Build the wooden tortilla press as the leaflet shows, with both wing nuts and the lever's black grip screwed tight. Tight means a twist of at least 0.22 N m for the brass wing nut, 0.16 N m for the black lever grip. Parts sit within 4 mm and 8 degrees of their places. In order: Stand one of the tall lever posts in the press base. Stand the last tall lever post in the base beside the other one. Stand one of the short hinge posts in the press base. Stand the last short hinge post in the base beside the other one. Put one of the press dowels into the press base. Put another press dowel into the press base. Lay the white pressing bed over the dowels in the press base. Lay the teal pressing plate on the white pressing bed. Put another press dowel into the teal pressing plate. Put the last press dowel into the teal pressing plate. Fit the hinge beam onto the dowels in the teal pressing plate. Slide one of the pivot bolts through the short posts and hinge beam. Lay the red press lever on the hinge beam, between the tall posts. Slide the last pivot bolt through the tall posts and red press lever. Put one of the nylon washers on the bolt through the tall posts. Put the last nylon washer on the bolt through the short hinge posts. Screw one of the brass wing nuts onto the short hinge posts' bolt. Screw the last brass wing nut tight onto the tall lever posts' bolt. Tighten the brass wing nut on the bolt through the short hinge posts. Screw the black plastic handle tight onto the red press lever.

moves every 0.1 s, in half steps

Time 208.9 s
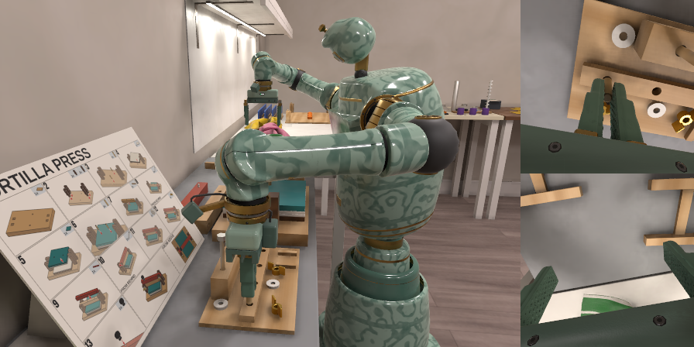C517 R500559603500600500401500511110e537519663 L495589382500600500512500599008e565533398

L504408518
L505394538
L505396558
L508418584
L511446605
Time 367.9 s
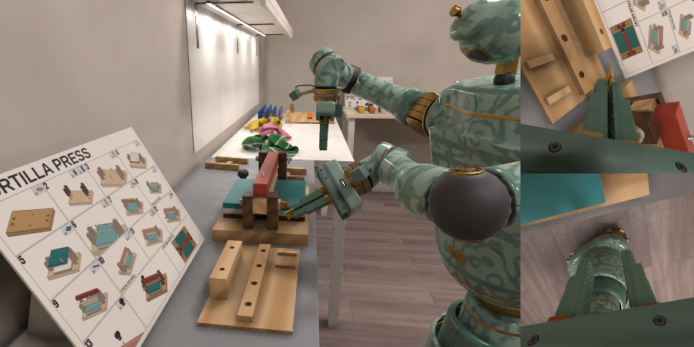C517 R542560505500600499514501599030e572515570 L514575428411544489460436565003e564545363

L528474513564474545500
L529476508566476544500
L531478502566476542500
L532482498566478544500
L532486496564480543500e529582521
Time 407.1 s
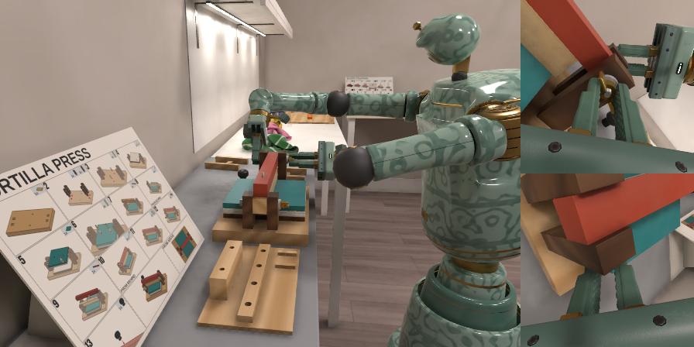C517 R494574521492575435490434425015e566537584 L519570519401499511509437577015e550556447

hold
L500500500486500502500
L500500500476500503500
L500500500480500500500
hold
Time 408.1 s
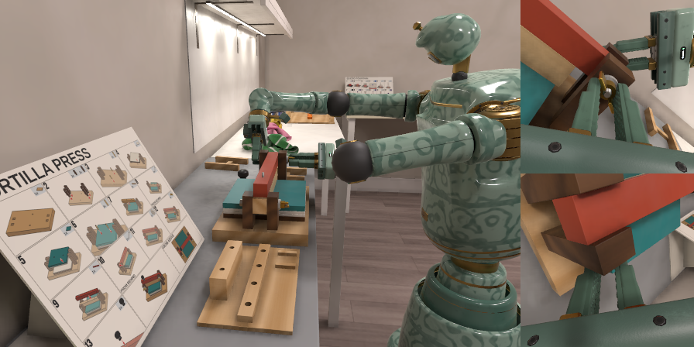C517 R494573521492576435490435425015e566537584 L519570519401498510510455589015e549553448

hold
L500500500472500501500e497476506
L500500500446500505500
L502500500434500508500
L502500500433500508500e496458517
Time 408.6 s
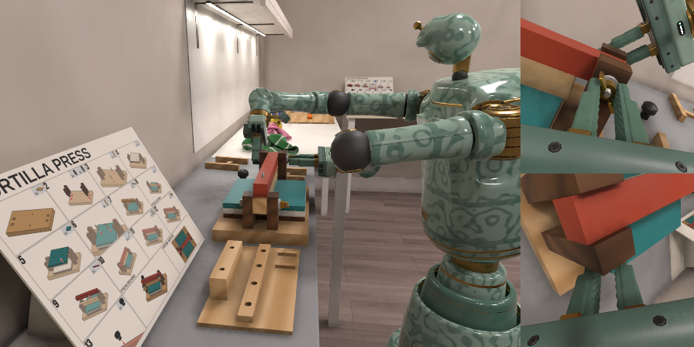C517 R494573521492576435490435425015e566536584 L519570519401498510511491599015e548548450

L500500500434500506500
L500500500436500506500
L502500500432500506500e499456522
R500498500500500500500 L500500500508500499500
hold
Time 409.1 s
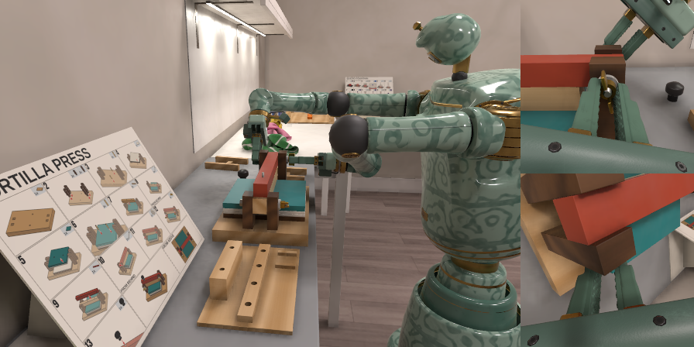C517 R494574521492576435490434425015e566537584 L518570519401499511510519598015e548540453

hold
hold
hold
L502498500490500501500
L502498500482500502500
L502498500486500502500
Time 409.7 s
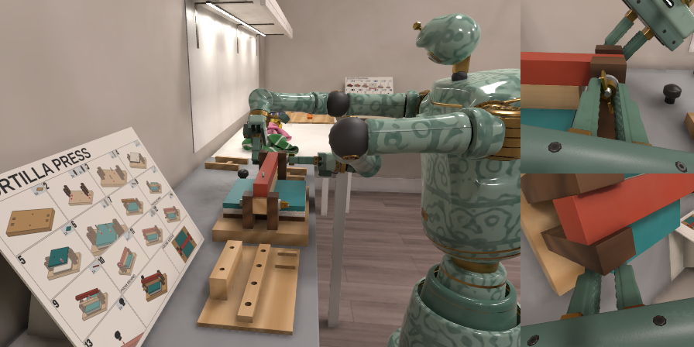C517 R494574521492575435490434425015e566537584 L518570519401499511510521597015e548541453

hold
hold
hold
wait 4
L502500498486500502500
L502500498476500503500
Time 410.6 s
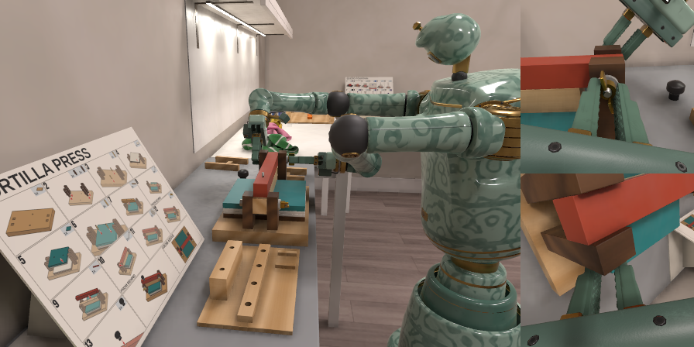C517 R494573521492575435490434425015e566537584 L518570519401499511510530595015e548540453

L502500498480500502500
hold
hold
L502500498486498502500
L502500498478498503500e501484508
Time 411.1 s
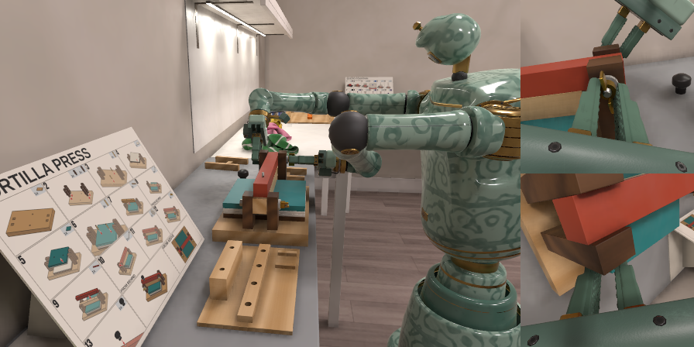C517 R494573521492575435490434425015e566537584 L518570519401498511509541591015e548539454

L502500498482500502500
hold
hold
L502500500486498502500
L502500500476498501500
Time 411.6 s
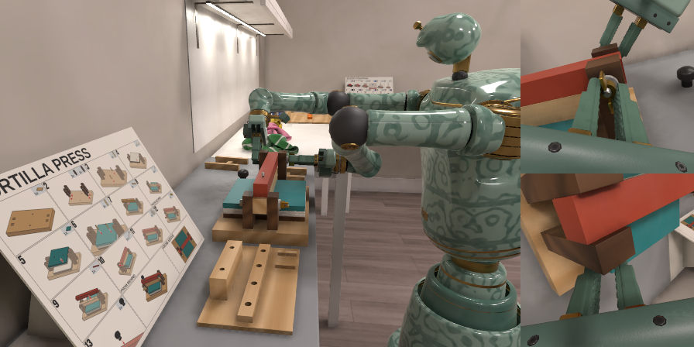C517 R494573521492575435490434425016e566537584 L518570519401498511508550586015e548536455

L502500498482500500500
hold
L502500498498500500500
hold
L502500500494500501500
L502500500474500503500
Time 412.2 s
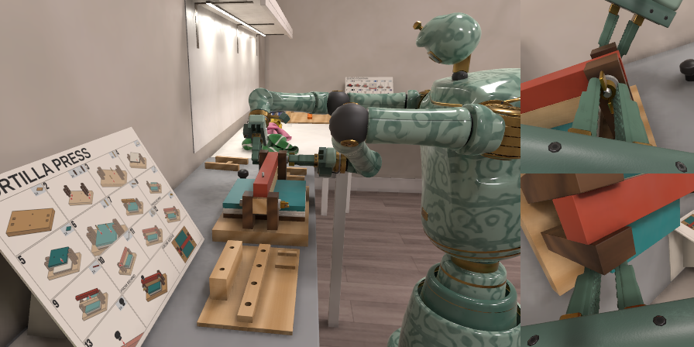C517 R494573521492575435490434425016e566537584 L518570519401498511508555583015e548534456

L502500498452498504500
L502500498440498505500e507458525
L502500498438500506500
L502500498438500506500
L502500498438500508500
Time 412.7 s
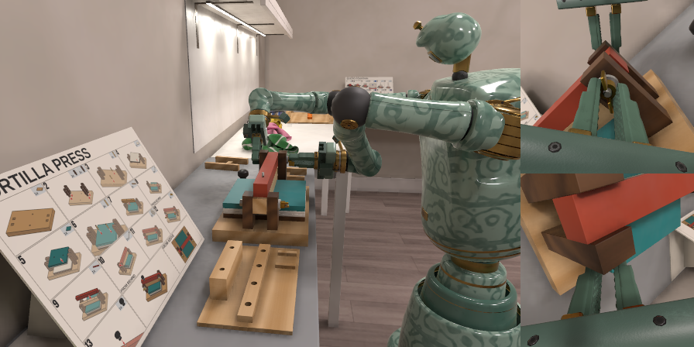C517 R494573521492576435490435425014e566536584 L518570519401499511504589546015e550525462

R502500500 L502500498438498508500
L502498500502500500500
R502500500
hold
hold
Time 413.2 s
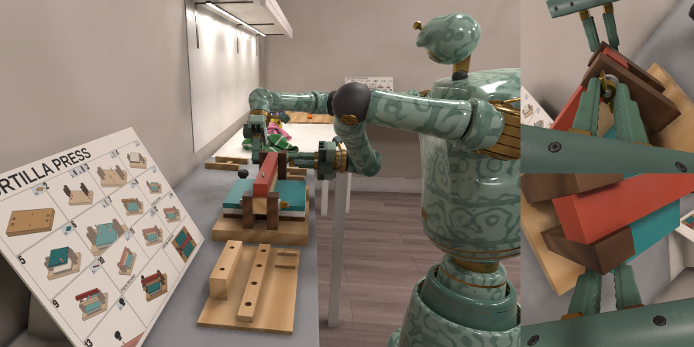C517 R494573521492575435490434425014e566537584 L518570518401498511503593537015e551524463

hold
L502498500490500501500
L502498500482500502500
L502500500484500502500
hold
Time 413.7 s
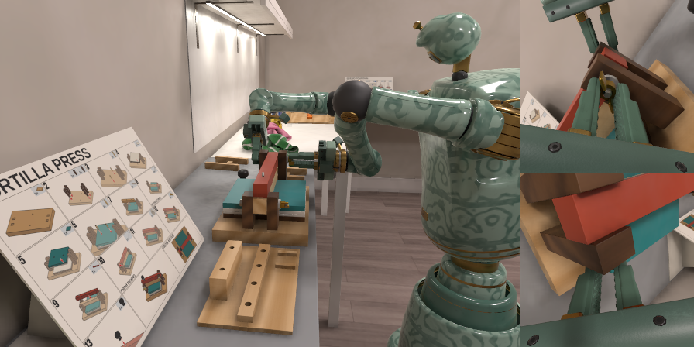C517 R494573521492575434490434426014e566537584 L519570519401498511502596529015e551523464

hold
L502500500490500501500
L502500500484500502500
L500500498486500502500
hold
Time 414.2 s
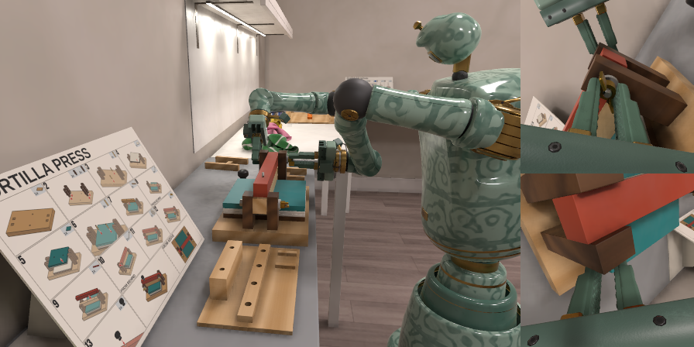C517 R494573521492575434490434426014e566537584 L519570519401498511501597522015e551522465

hold
L502500498486500502500
L502500498476500503500
L500500498482500502500
hold
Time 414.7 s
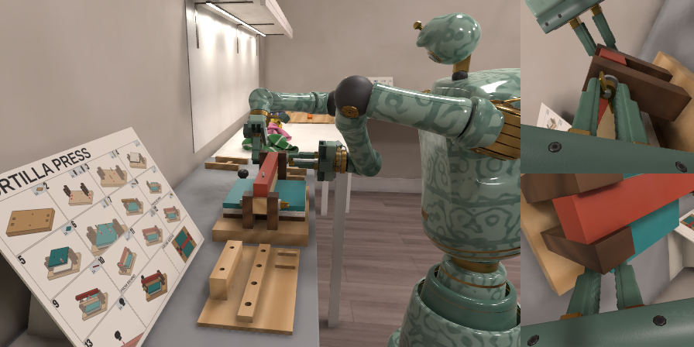C517 R494573521492575434490434426015e566537584 L519570519401498511499599513015e552520466

hold
L500500498488500499500
L500500498480500500500
hold
L500500498494498501500
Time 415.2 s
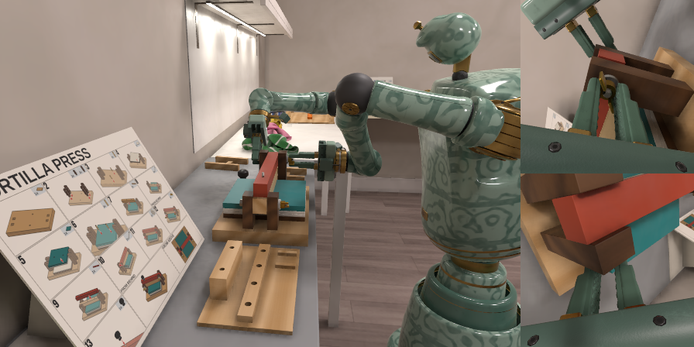C517 R494573521492575435490434425015e566537584 L519570519401498512499600504015e553519467

hold
hold
L500500498472500503500
L500500498444498505500
L500500498432498506500e513480521
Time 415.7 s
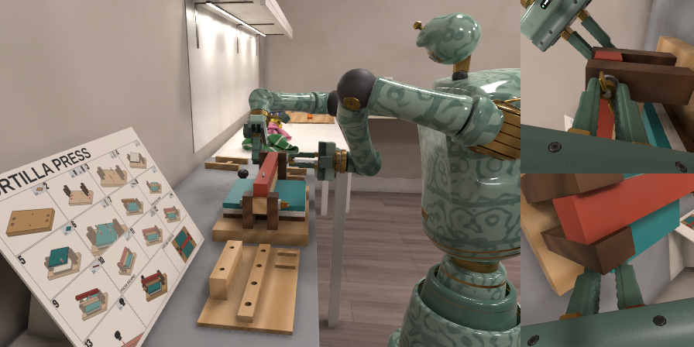C517 R494573521492575435490434425016e566537584 L519570519401498511496598479015e554517470

L500500498436498508500e503496506
R502500498 L500500498460498505500
hold
L500500498498500498500
hold
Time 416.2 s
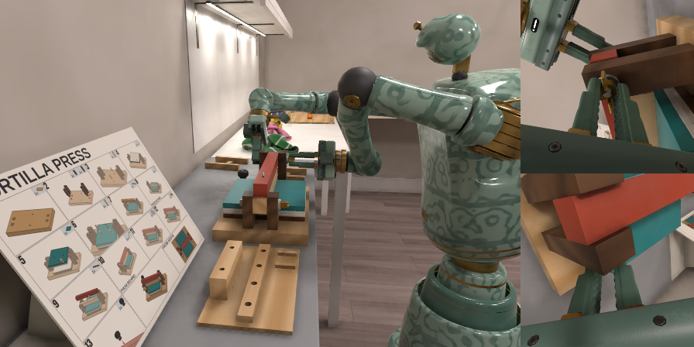C517 R494573521492576435490435425014e566537584 L519570519401498511493589456015e555516471

hold
L502502498492500501500
L502502498484498502500e498504498
R502498500 L500500498488498499500
hold
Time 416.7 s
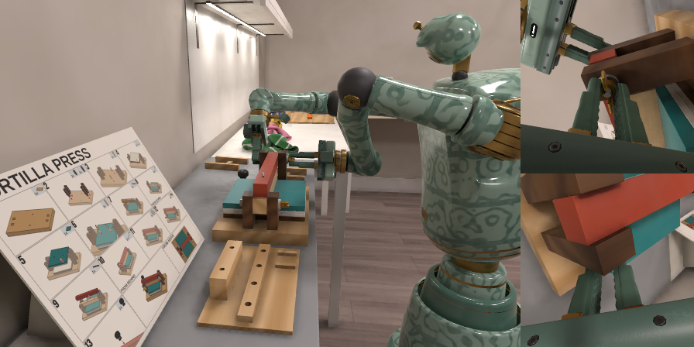C517 R494573521492575435490434425014e566537584 L519570519401498511493586449015e555516471

hold
L502502498490500501500
L502502498482500502500
L500502498484498500500
hold
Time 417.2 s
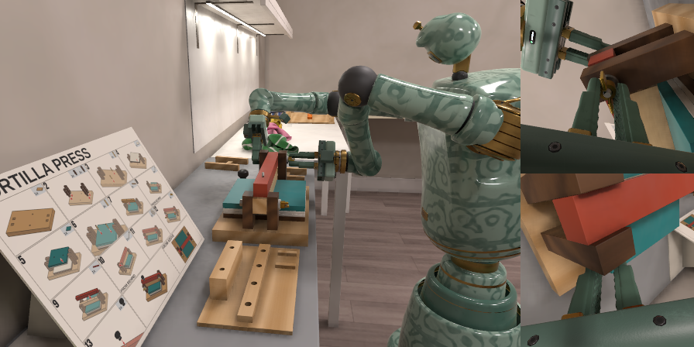C517 R495573521492575435490434425014e566537584 L519570519401498511492581442015e555515472

hold
L500500498490500501500e492508487
L502500498482500500500e490518483
L502500498486498500500
hold
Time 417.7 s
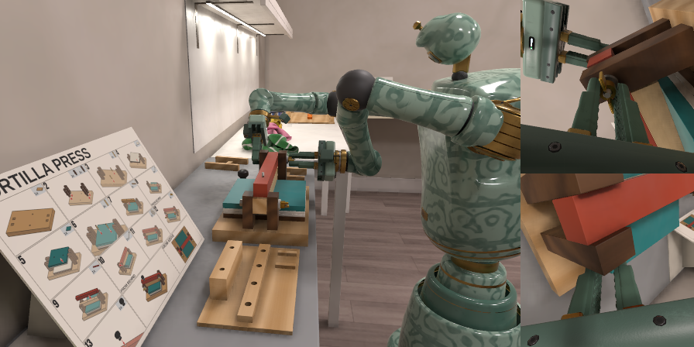C517 R495573521492575434490434426014e566537585 L519570519401498511491576436015e554517469

L502500498496500500500
hold
hold
L500500498490498499500
L500500498480498500500
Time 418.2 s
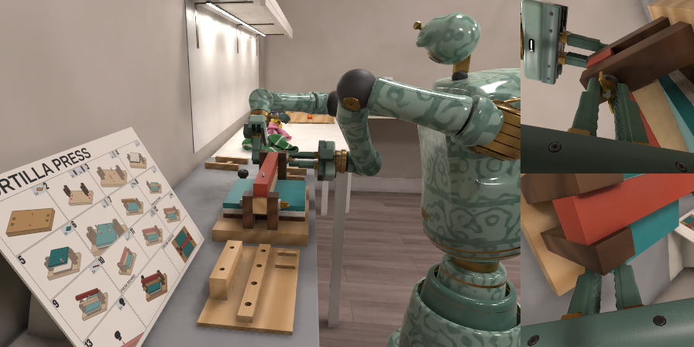C517 R494573521492575434490434426014e566537585 L519570519401498511491573432015e554517470

hold
L502500498492500501500
hold
hold
R502500500502500500516
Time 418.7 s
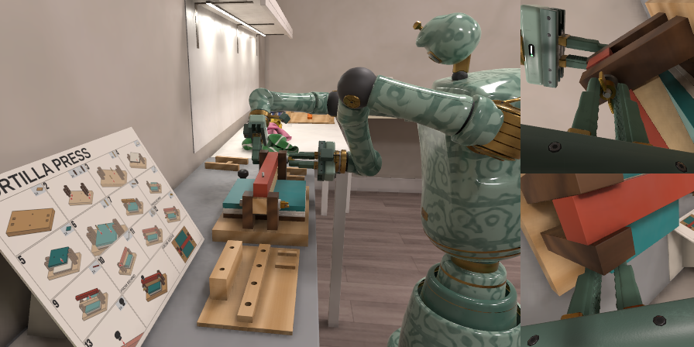C517 R495573521492575434490434426015e566537585 L519570519401498512490570429015e554516470

hold
hold
hold
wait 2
R500498498
hold
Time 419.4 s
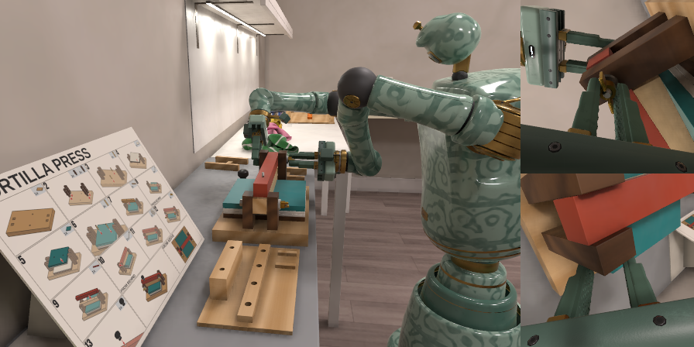C517 R495573521492576435490435425030e566537584 L519570519401498512490569428015e555516470

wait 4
R502500498
hold
hold
hold
R499482512 L502500498502498500529
R499468524
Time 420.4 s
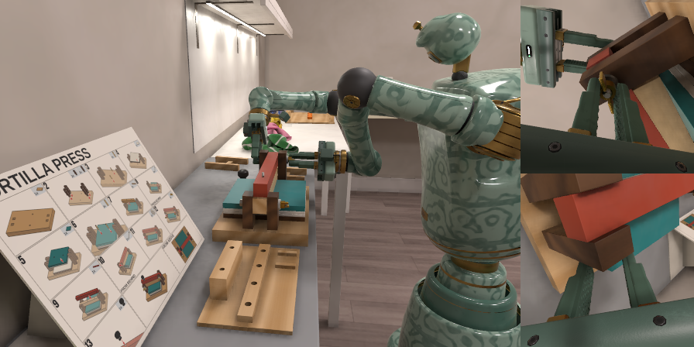C517 R494571523492576435490435425030e566536584 L519570519401498511491569429029e555516471

R498460532
R498462531 L508498499
R498476518 L526498495502500500500
R501490506 L542500485510502499500
L542500463534502496500e492510481
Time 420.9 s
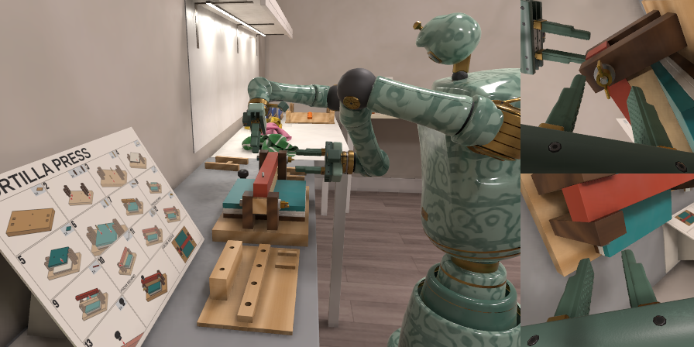C517 R494565528492576435490435425030e566532586 L525570516401498512491574433044e554516471

L529502442562500492500e495492478
L511502422585500489500e498476470
L497500410601500488486e491484441
L488502403609500487500e480506406
L484504403609500487500e478532368
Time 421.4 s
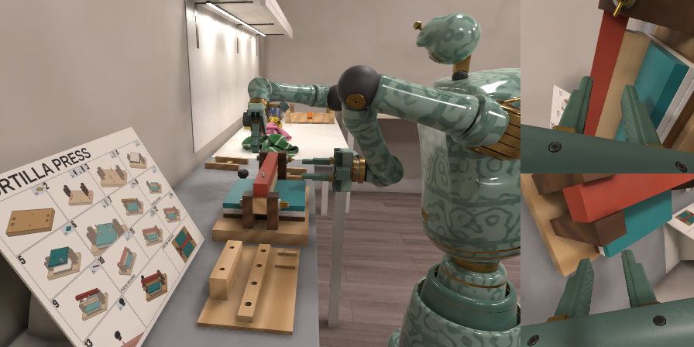C517 R494565528492576435490435425030e566532586 L526571494401500512501599511030e552515457

L484504403609500487500e487556330
L486502403609498487500e508564316
L488502403607498487500e534560318
L488504405607500487500e559552327
L489504407609500489500e584554332
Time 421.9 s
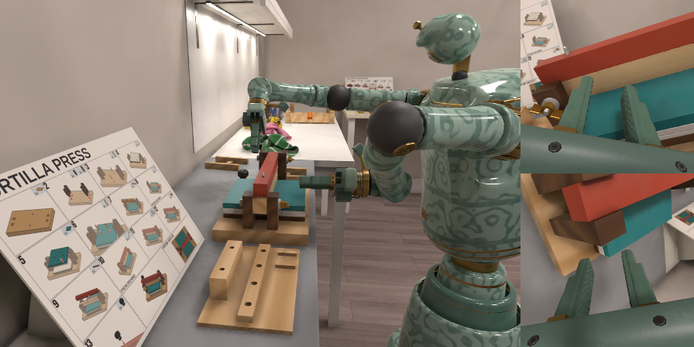C517 R494565528492576435490435425030e566532586 L522573469401501512511543590030e556529411

L489506411607500489500e606560346
L490518419605500489500e617568369
R502500500 L491528427601502490500e615568403
L493530444580500492500e587552439
L496528464554500495500e553536469
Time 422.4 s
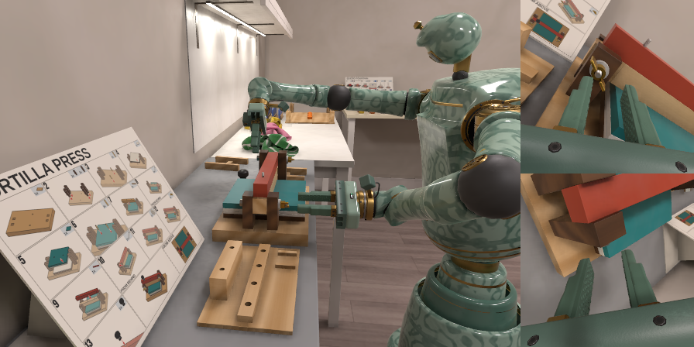C517 R494565528492576435490435425030e566532586 L519579450401500512511460591030e583545381

L498518484528500497500e525518487
hold
hold
L502498500
L500498500
L494496501
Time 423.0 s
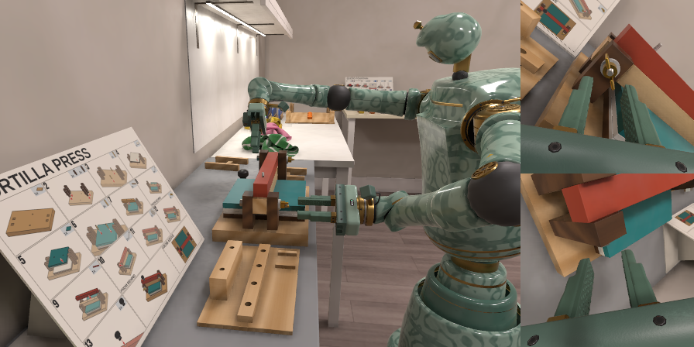C517 R494565528492576435490435425030e566532586 L519580448401500512510453588030e586547379

L486494500498500502500
L476492501
L472492501496502500500
L472492501
L476494501
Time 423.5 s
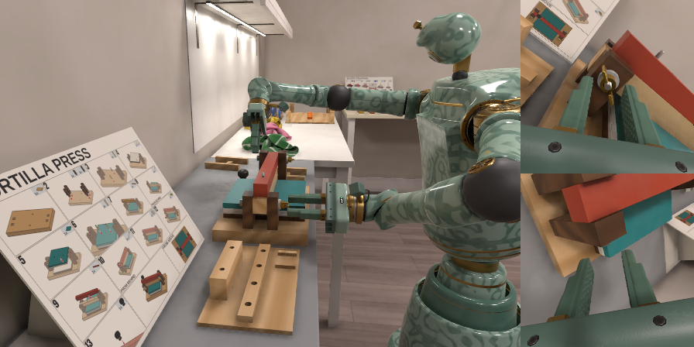C517 R494565528492576435490435425030e566532586 L513579449401500513512455589030e585546380

L484498502
L490500501
hold
hold
hold
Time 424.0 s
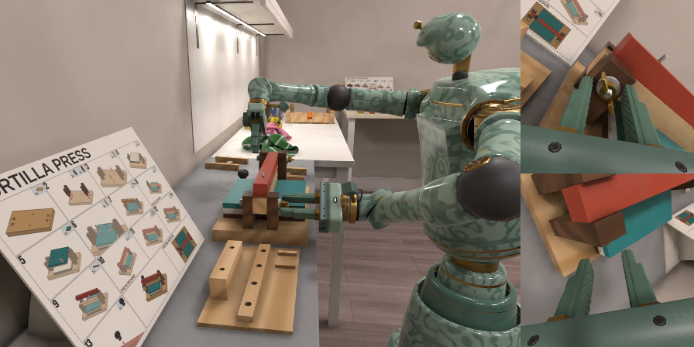C517 R494565528492576435490435425030e566532586 L510579449401500513512455589030e584546381

L502498500500500502470
hold
hold
hold
L500500500494500501500
L500500500486500502500
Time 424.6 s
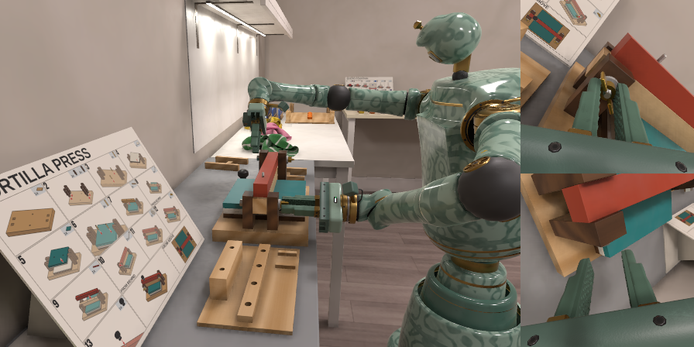C517 R494565528492576435490435425030e566532586 L510578449401499513512456589015e583546381

L500500500484500502500
L502500500490500501500
hold
L502500500496500500500
hold
hold
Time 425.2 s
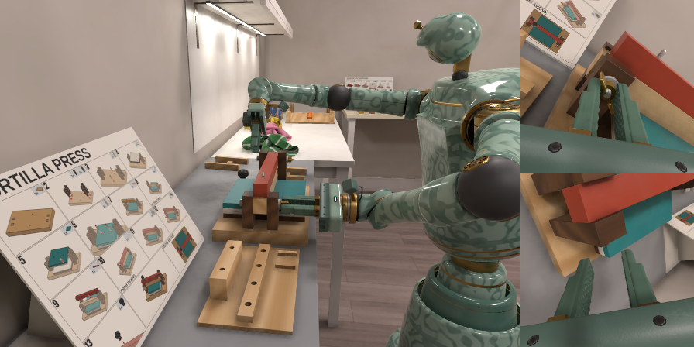C517 R494565528492576435490435425030e566532586 L510578449401499513512462592015e583546381

L500500500486500502500
L500500500478500503500
L500500500482500502500
hold
hold
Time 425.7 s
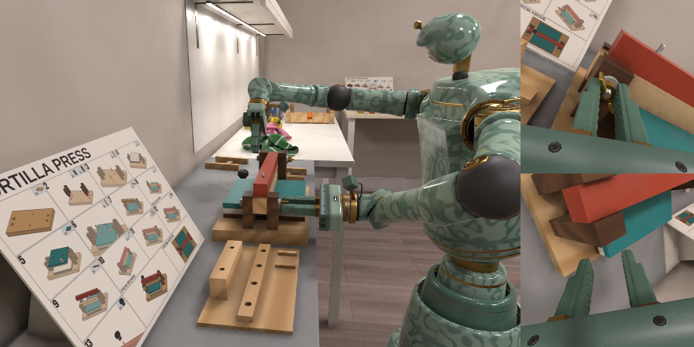C517 R494565528492576435490435425030e566532586 L510578449401499513512472595015e583545381

L502500500486500502500
L502500500476500503500e494492503
L502500500480500502500
hold
hold
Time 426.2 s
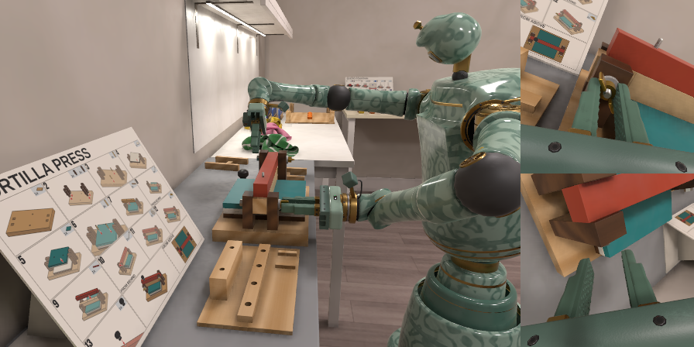C517 R494565528492576435490435425030e566532586 L510578449401499513512482598015e582544381

L500500500486500502500
L500500500476500503500e504506498
L500500500480500502500
hold
hold
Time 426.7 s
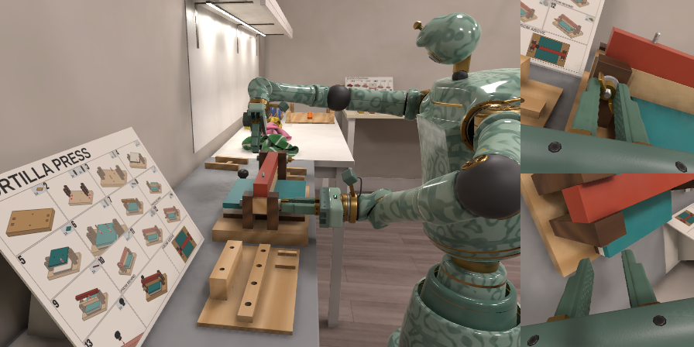C517 R494565528492576435490435425030e566532586 L510578449401500512512492599015e583545381

L502500500484500502500
L502500500476500503500
L500500500480500502500
hold
hold
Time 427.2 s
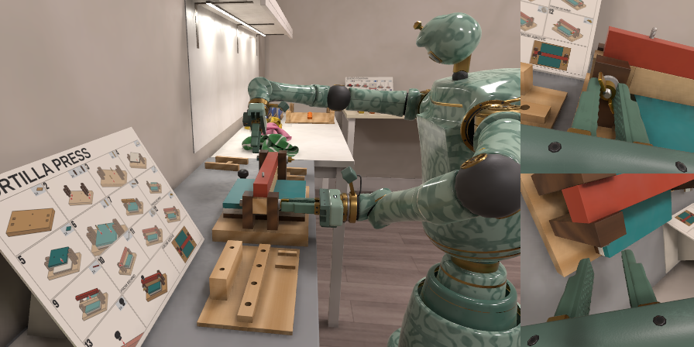C517 R494565528492576435490435425030e566532586 L510578449401500512512502599016e582545381

L502500500486500502500
L502500500478500503500
L502500500482502502500
hold
L500500500492500501500
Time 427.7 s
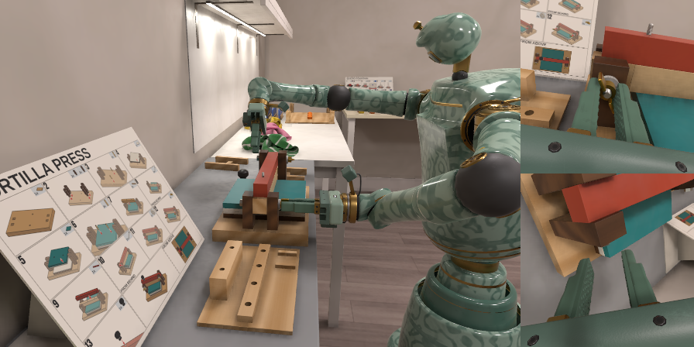C517 R494565528492576435490435425030e566532586 L510578449401500513513510599016e582544381

L500500500494500501500
hold
L502500500494500501500
L502500500484500502500
L502500500474500503500
L502500500478500503500
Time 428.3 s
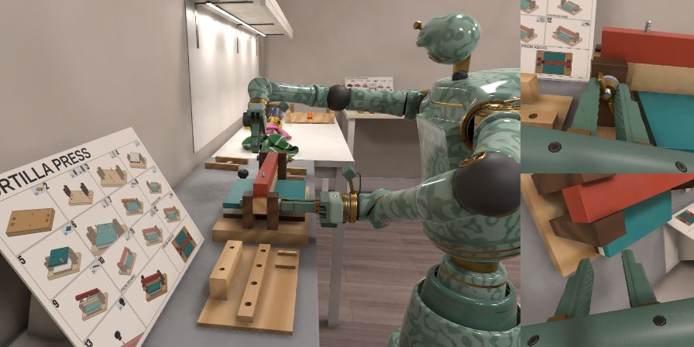C517 R494565528492576435490435425030e566532586 L510578449401500512512518598016e582544381

hold
hold
L502500500482502502500
L500500500472502503500
L502500500478500503500
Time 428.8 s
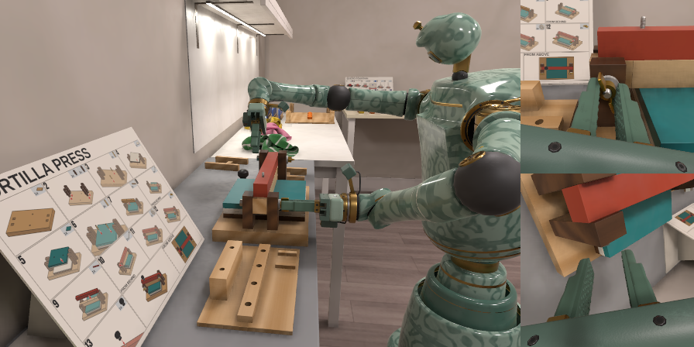C517 R494565528492576435490435425030e566532586 L510578449401500513512528595016e582544382

L502500500488500501500
hold
hold
L502500500480500502500e504506498
L502500500472500503500
